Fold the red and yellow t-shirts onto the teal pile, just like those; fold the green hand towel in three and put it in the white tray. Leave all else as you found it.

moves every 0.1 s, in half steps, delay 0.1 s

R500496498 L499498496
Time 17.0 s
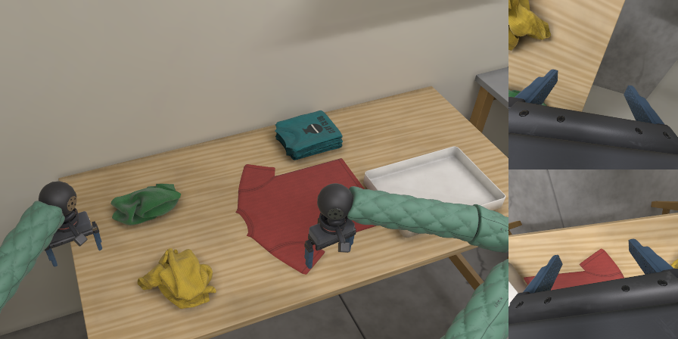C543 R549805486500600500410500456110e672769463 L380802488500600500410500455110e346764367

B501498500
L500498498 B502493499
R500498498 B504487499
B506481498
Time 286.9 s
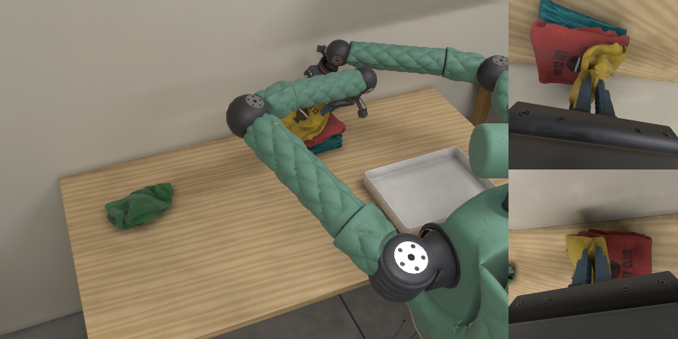C543 R549804673455587520581530550008e694750620 L562803642451582529421472446008e500728542

R529524512497496507500 L529526512
R529526512499496506500e517534502 L529526510499498504500
R527526510499498506500 L529526510497498505500
R529526510499498504500 L529526510497496505500
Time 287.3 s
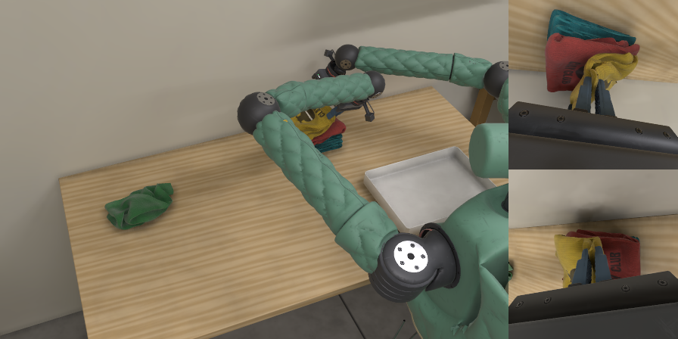C543 R555810676451585518578535551008e701755620 L568810646447581527423468445008e507731549

R527528510499498504500 L529526510499496504500e541524536
R525528511499498504500 L526528509499498504500e540524534
R523526509 L522526507e535528531
R520524506498500502500 L520522506498498502500e530528526
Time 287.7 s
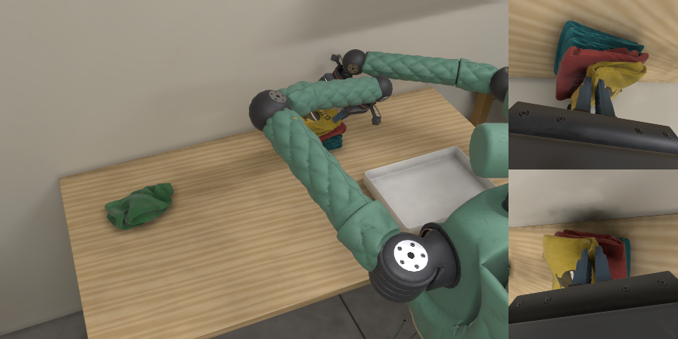C543 R561817679448584516577538552008e706760620 L574817648445579525425465444008e513734554

R511516502498498502500 L513514503500498502500
R509508502 L508510500
R504504499
L502498498
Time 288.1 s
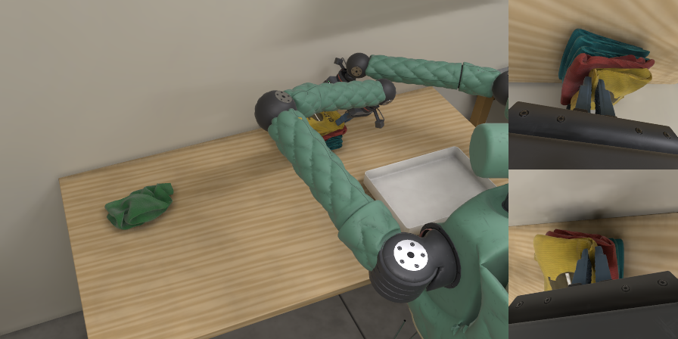C543 R563819680447584515576539552008e708763620 L576819649444579524425464444008e516736556

hold
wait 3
R497496497 L499498496
R495496495 L497498497
hold
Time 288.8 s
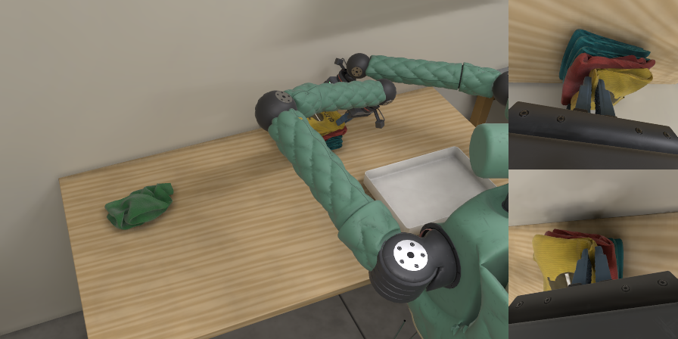C543 R563819680447584515576539552008e708763620 L576819649444579525425464444008e516736556

hold
L499496496
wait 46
R500496498500500500530 L499496496500500500530
hold
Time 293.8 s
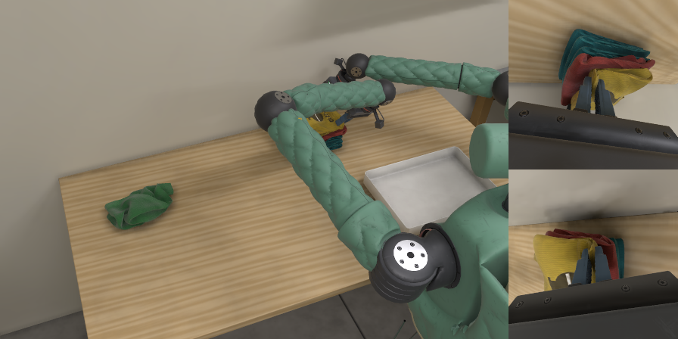C543 R562819679447584515576539552012e708763620 L576819649444579525425464444008e516736556

L500494498
R500492498 L502492498
R502490500 L504490499
R506488501 L506490501
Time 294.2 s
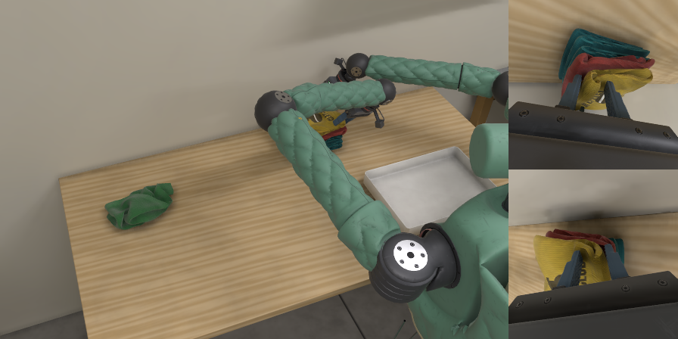C543 R562819680447584515576539552038e708763620 L576819649444579524425464444038e516735556

R511486502 L511488502
R515484503 L515486503
R515482503 L515482505
R515476505 L516476507
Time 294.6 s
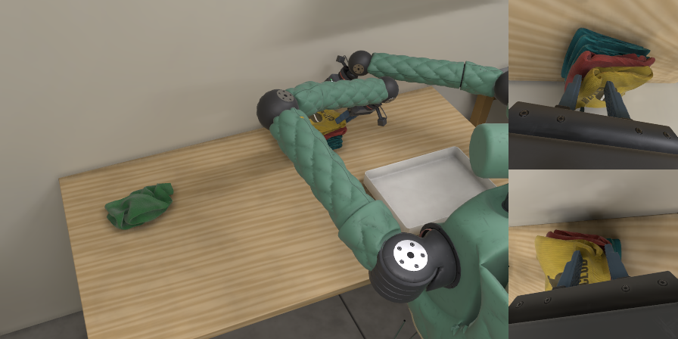C543 R565817681447584515576539552038e710762620 L579817650444579524425464444038e518735557

R515470505e494496501 L513470505e515510511
R513460503e494490501 L513460503e523490511
R511450502e494486499 L511452502
R505450495501502496500e484486501 L507448492499502496500
